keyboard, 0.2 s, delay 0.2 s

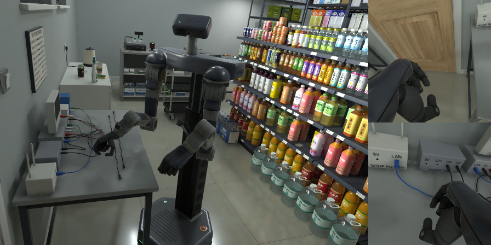R -332 678 1147, -5 93 -35, -99 1 17, 11, tips 17 29 106, 17 66 108, 7 43 74, -10 40 66, -22 39 59. L -13 597 937, -25 94 23, 66 -1 75, 9, tips 18 -30 106, 18 -64 108, 6 -44 74, -10 -40 66, -21 -40 59. Base. Camera 752, 4 37 93, 99 -10 0

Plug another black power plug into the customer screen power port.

R> d20 f11 s7 q8
